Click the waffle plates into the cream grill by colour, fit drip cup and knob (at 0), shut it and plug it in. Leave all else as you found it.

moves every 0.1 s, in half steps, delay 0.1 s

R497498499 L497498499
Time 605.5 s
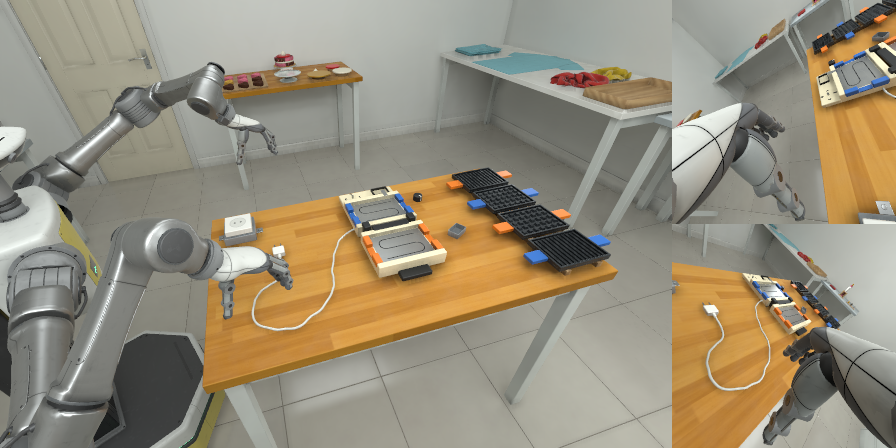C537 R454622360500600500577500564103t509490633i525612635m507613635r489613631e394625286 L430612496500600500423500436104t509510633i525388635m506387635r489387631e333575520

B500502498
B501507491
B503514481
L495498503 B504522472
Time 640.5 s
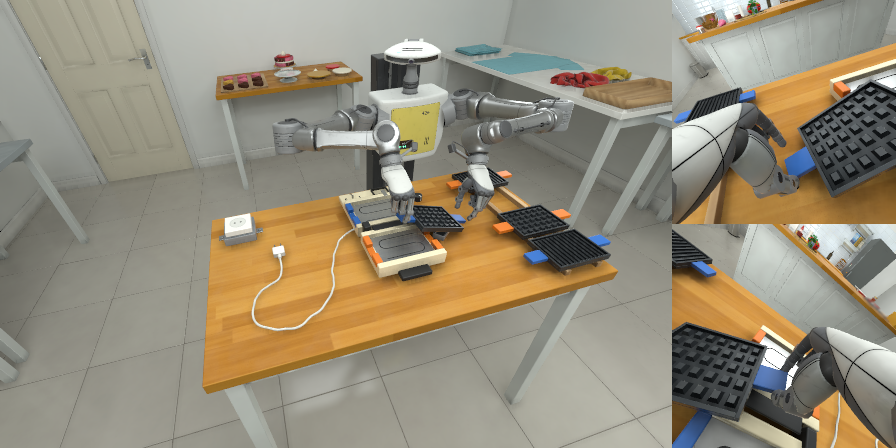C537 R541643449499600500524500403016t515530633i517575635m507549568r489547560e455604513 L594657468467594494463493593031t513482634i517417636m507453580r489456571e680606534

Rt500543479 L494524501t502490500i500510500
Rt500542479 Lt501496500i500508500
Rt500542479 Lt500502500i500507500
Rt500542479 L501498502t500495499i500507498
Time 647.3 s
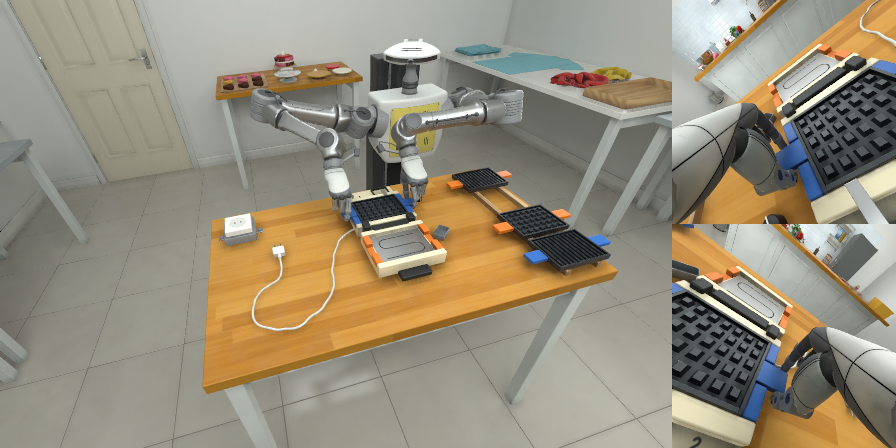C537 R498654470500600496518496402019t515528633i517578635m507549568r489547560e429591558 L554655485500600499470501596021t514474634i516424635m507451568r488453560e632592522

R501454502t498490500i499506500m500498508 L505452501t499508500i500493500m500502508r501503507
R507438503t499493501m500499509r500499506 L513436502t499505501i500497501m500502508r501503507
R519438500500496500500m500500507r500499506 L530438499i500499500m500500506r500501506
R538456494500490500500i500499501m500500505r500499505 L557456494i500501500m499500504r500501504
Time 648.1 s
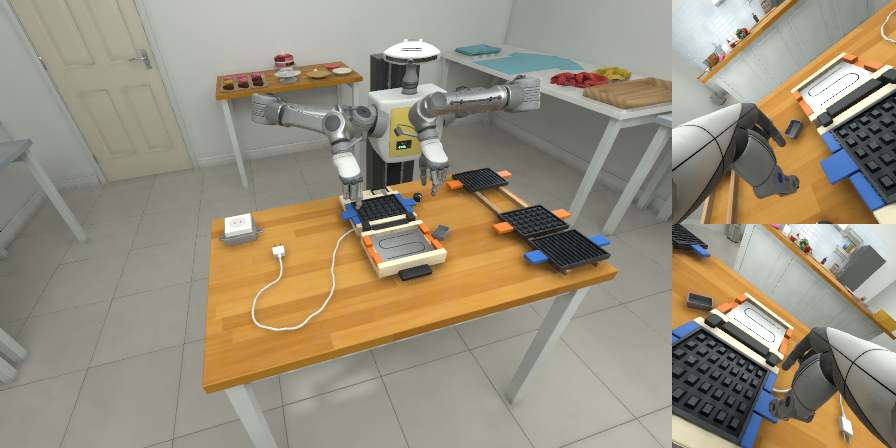C537 R509640467501600496527496404030t513519634i517584636m507547580r489544571e431593551 L570640482500600499470501595030t513482634i516417635m506453580r489456571e648584527

R570498489500480500500e525522436 L607500485
R567502488500480500500e529524436 L608502487
R569502487500480500500 L607502485
R569500487500482500500 L607500485
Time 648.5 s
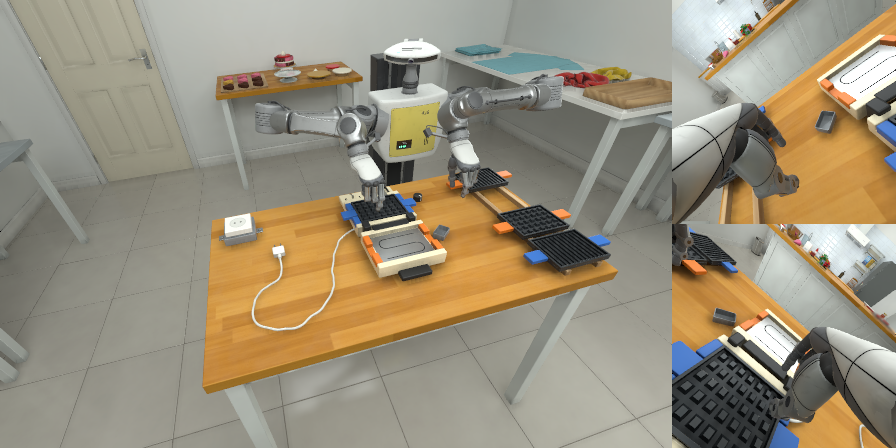C537 R523641464501600497541497409030t513519634i517583636m507547580r489544571e437597538 L593641478500600499471501596030t513481634i516417635m506453580r489457571e668586533

R567500488500480500500 L607500485
R567500488500480500500 L607500485
R569500487500480500500 L606500486
R569502487501482502500 L606500486
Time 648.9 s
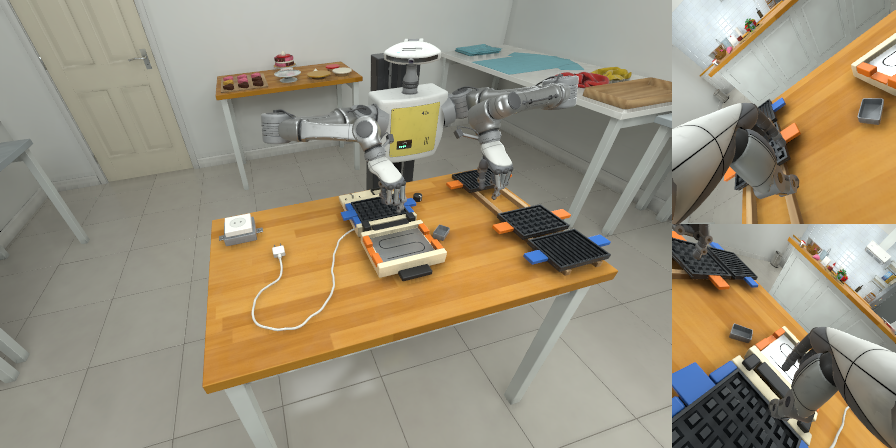C537 R537641461501600498554498416030t513519634i517583636m507547580r489544571e444601525 L615641474500600499471501596030t513481634i516417635m506453580r489457571e685589542

R569502487501482502500 L607502485
R570500489500480500500 L608502487
R568500490500480500500e548512455 L608500487
R567500488500480500500e553506457 L607500485500500500500
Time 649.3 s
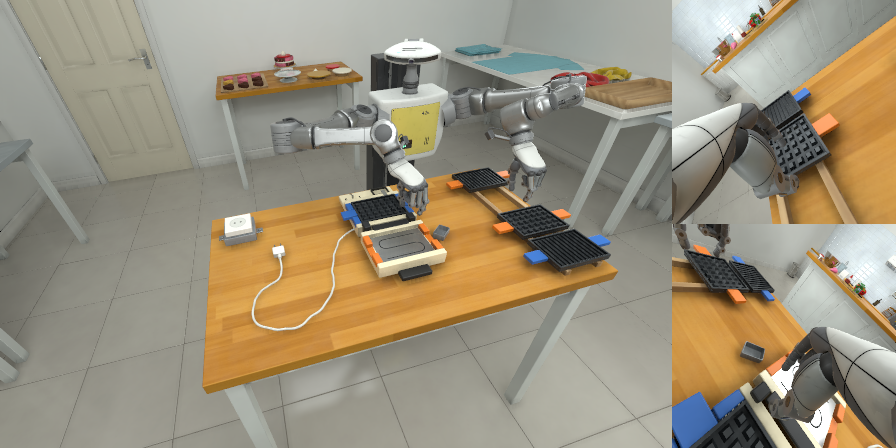C537 R550642458500600499563499423030t513519634i517583636m507547580r489544571e454604514 L635642471500600499470501596030t513481634i516417635m506453580r489457571e697592552

R567500488500480500500 L606500486
R567502488502480499500 L606502486
R563502488502482499500 L598500486500500500500
R552500490500486500500 L582500489
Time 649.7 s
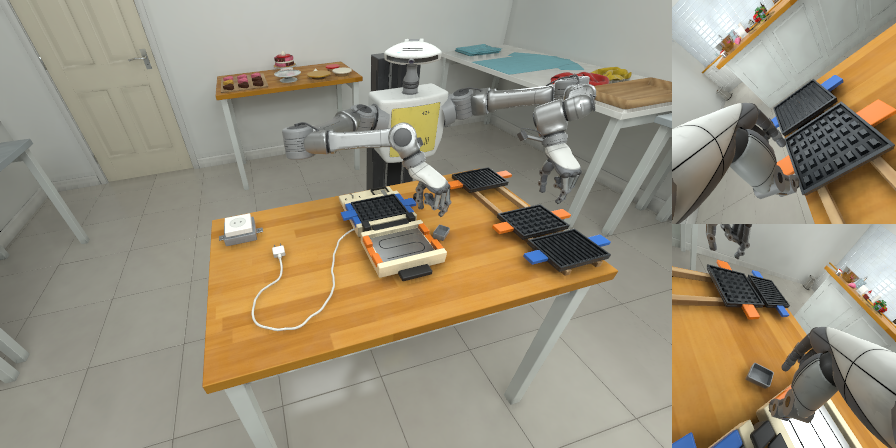C537 R564642455500600499574500433030t513519634i517583636m507547580r489544571e465606505 L657642467500600500471500596030t513481634i516417635m506453580r489457571e706595561

R534500494499490498500 L555498495
R516498500 L525498499
hold
hold
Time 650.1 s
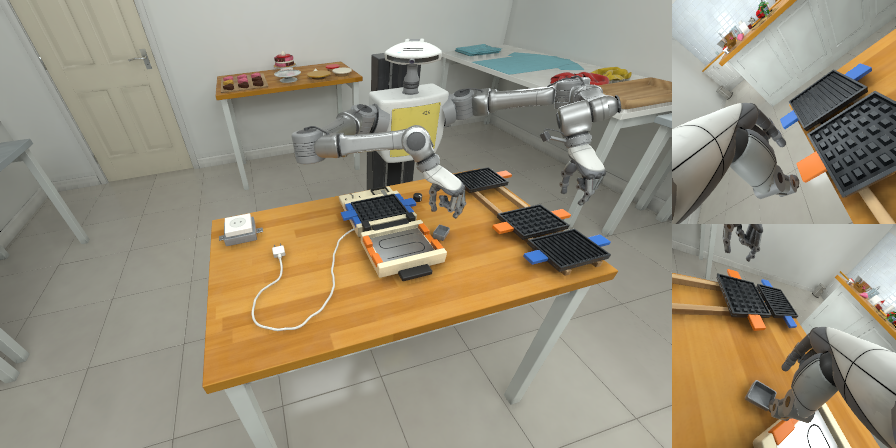C537 R574643453500600500580500441030t513519634i517583636m507547580r489544571e472607501 L673642465500600500471500596030t513481634i516417635m506453580r489457571e709597565

hold
R498514501
R498532501
R497548499500502500500
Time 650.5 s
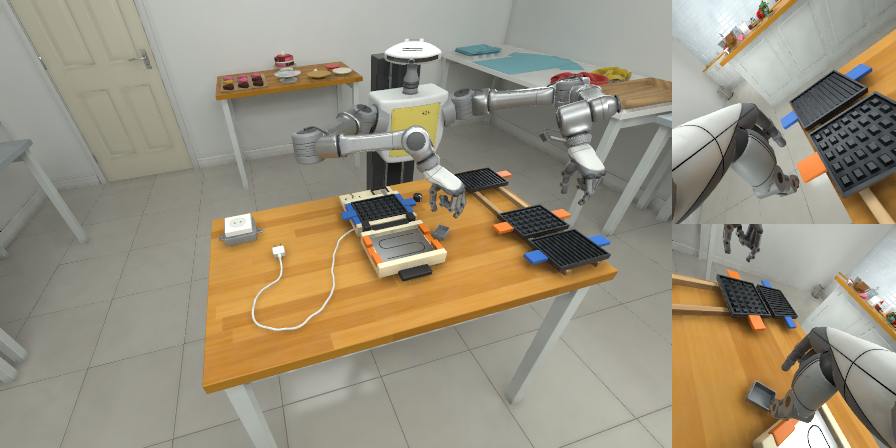C537 R574644453500600500580500440030t513519634i517583636m507547580r489544571e472608501 L673642465500600500471500596030t513481634i516417635m506453580r489457571e709597565

R497556499
R498556501498502501500
R499550503t500501500i500498500
R499538503t501504500i500494500
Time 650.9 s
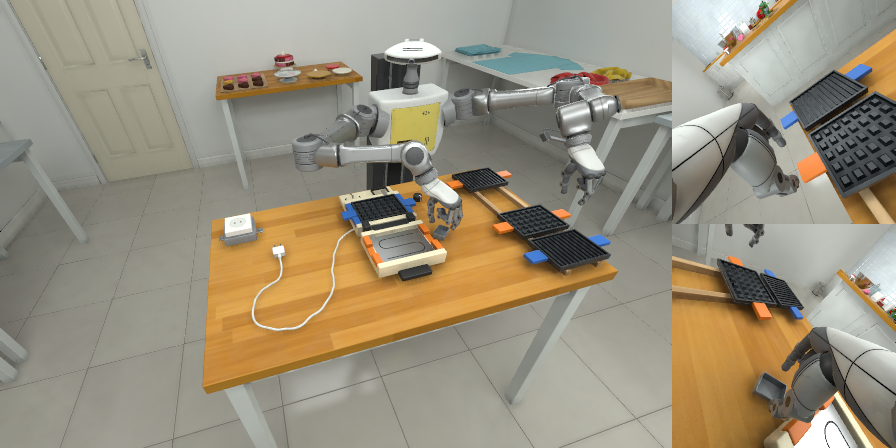C537 R574654453500600500580500440030t513519634i517583636m507547580r489544571e471614501 L673642465500600500471500596030t513481634i516417635m506453580r489457571e709597565

R498528501t501508500i500491500
R498514501t502510501i500489500
Rt502510501i500494500
R501498502t500499500i500498500
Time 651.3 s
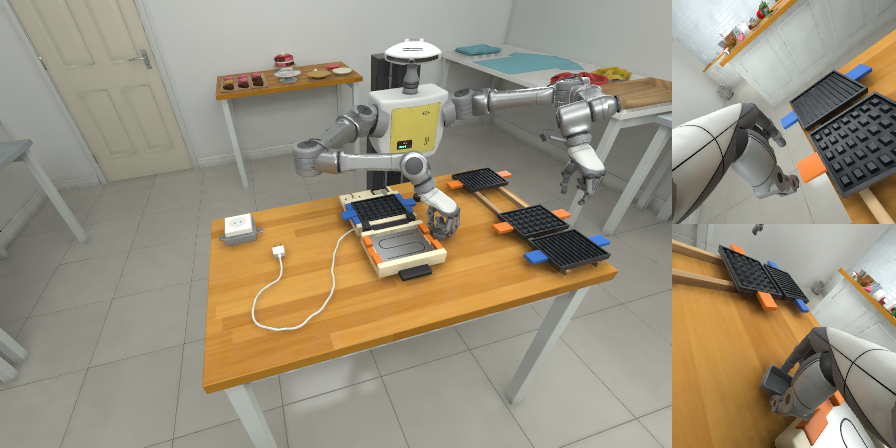C537 R574662452500600500580500439020t514525634i517575636m507547580r489544571e471618501 L673642465500600500471500596030t513481634i516417635m506453580r489457571e709597565

Rt500506497i501490497m500500499r500500499
Rt501514495i502482494m500500496r500500497
Rt502521494i503478493
Rt502522494i503481494m500500497r500500497
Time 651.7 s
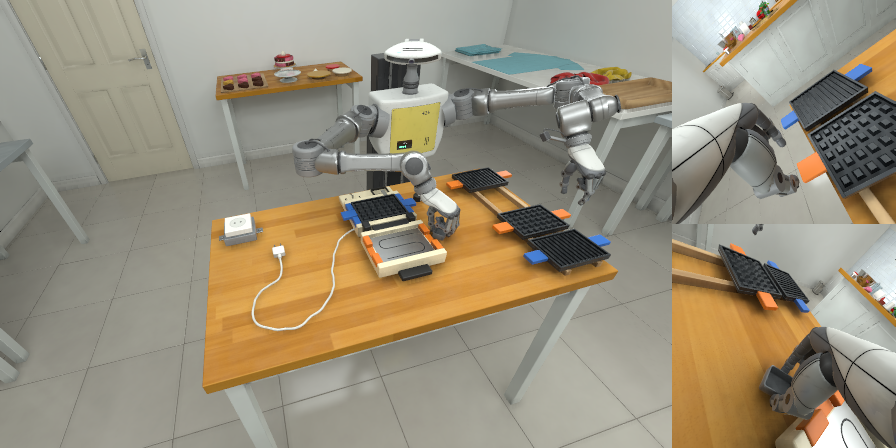C537 R574662452500600500580500439018t514525634i517572635m507547579r489544570e471618501 L673642465500600500471500596030t513481634i516417635m506453580r489457571e709597565

Rt502522494m500500497r500500497
Rt501522494i502481494m500500497r500500497
Rt502521495m500500497r500500497
Rt501521495m500500497r500501497
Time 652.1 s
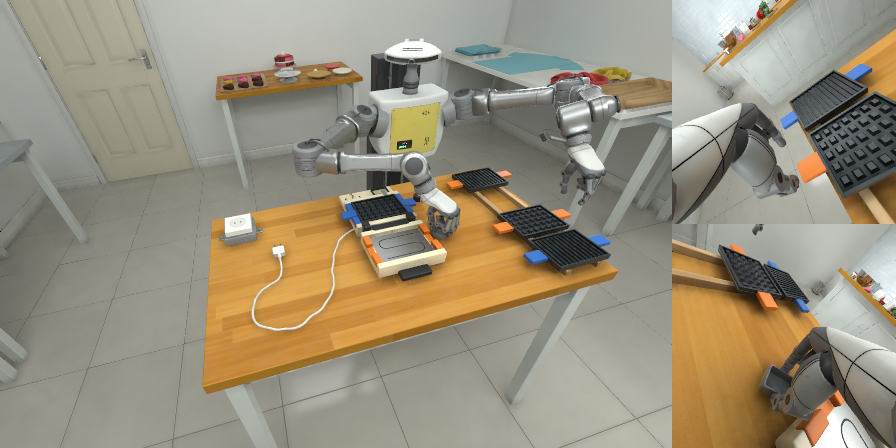C537 R574662452500600500580500439017t515526634i517572635m507547575r489544566e471618501 L673642465500600500471500596030t513481634i516417635m506453580r489457571e709597565

Rt502522494m500500497r500501497
R501496502500502500500t501522494m500500497r500501497
R509490504500508500500t501522494m500500497
R521484508500514500500t501522494m500501498r500501498e523492488
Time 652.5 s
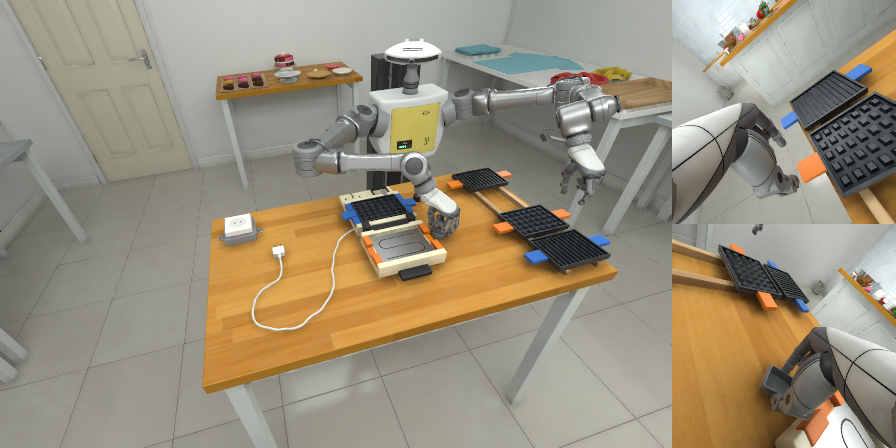C537 R574662452500600500579500439018t514525634i516572635m507547570r489545562e471618501 L673642465500600500471500596030t513481634i516417635m506453580r489457571e709597565

R533488513500524500500t501522494m500501498e536494483
R543496514500532500500t501522494m500501499r499501499
R546500515500534500500t501522494
R541502515500530500500t501522494
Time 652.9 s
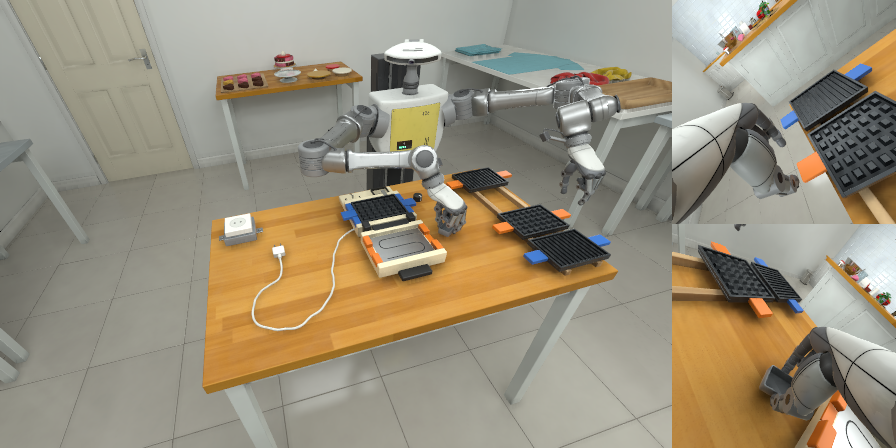C537 R580660454500600500568500427018t514525634i516572635m507548568r489546560e477617498 L673643465500600500471500596030t513481634i516417635m506453580r489457571e709597565

R528506511500522500500t501522494
R515510505498512501500t501522494
R504508502t501522494
R499502503t501522494
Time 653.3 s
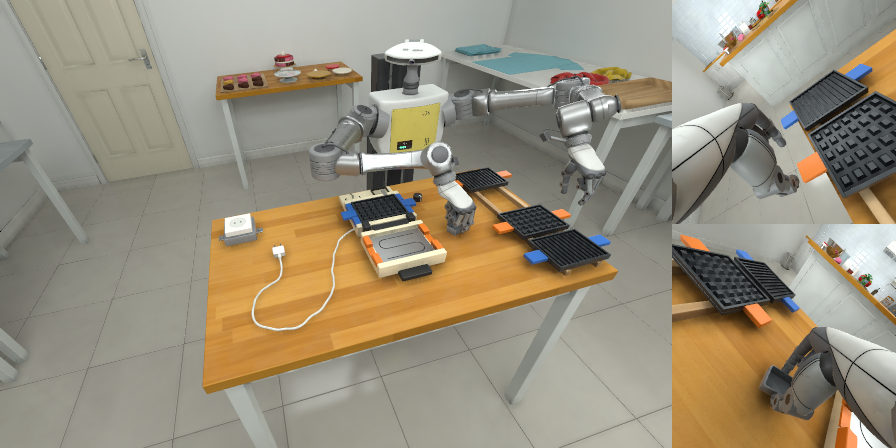C537 R587661456500600500556500417018t514525634i516572635m507548568r488546560e485619494 L673642465500600500471500596030t513481634i516417635m506453580r489457571e709597565

Rt501522494
Rt501522494
Rt500516496i502485496
Rt500506499i501495499
Rt500499500i500501500
hold
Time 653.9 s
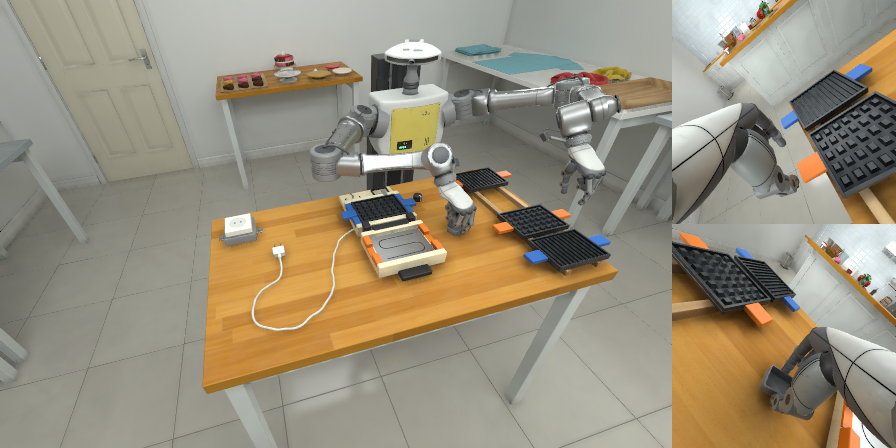C537 R587662456499600500555500417019t514525634i516573635m507548568r488546560e485619494 L673642465500600500471500596030t513481634i516417635m506453580r489457571e709597565

Rt500499500
Rt500499500i500501500
Rt500497500i500503500
Rt499496500i500504500
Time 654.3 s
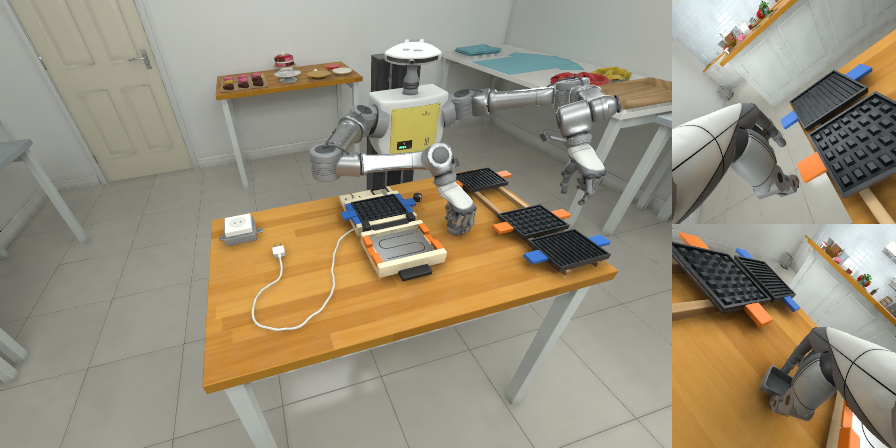C537 R587662456499600500555500417022t514523634i516574635m507548568r488546560e485619494 L673642465500600500471500596030t513481634i516417635m506453580r489457571e709597565

Rt500497500i500504500m500500502r500499502
Rt500499500i500503500m500499506r500499505
R499496503i500503500r501499506
R499478503t500499500i500504500m500500507r501499506
